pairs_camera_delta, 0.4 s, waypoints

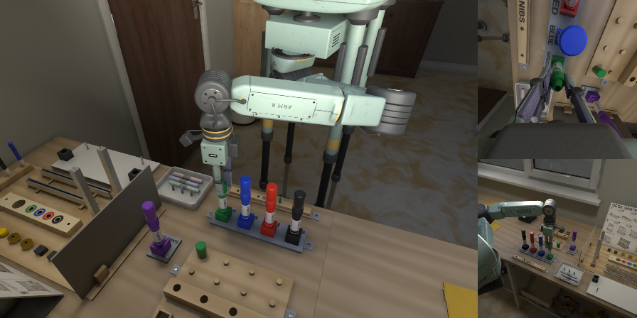R -44 62 701, 2 79 62, -19 61 -77, 23. Base. Camera 1355, -2 -78 -62

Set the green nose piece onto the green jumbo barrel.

position x=+0 y=+1 z=+2 rotation rx=+1.4 ry=+43.1 rz=+34.2 grip=-23 | base forward=+0 left=+0 turn_left=+0.0
